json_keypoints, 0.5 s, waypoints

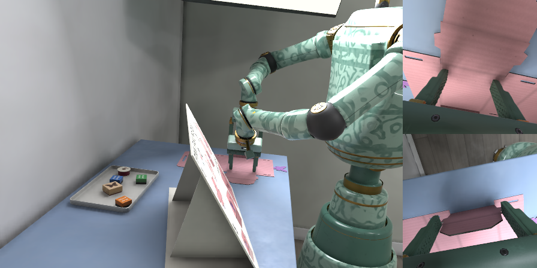R 401 -165 69, 0 -1 -100, -98 20 0, 99. L 427 -19 16, -7 -37 -92, 98 -20 0, 70. Base. Camera 637 1104 467, -5 -96 -29, -100 4 5
{"right": {"points": [400.2, -164.3, 188.6, 458.8, -176.8, 68.8, 342.4, -153.5, 68.3]}, "left": {"points": [436.2, 25.7, 127.4, 471.7, -28.0, 16.5, 383.3, -10.3, 16.3]}, "base": [0.0, 0.0, 0.000]}

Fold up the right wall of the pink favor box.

{"right": {"points": [409.7, -117.5, 173.6, 466.2, -129.3, 53.8, 353.6, -107.0, 53.5]}, "left": {"points": [436.1, 26.5, 120.4, 472.0, -26.5, 9.4, 383.5, -10.0, 9.4]}, "base": [0.3, 0.0, 0.000]}
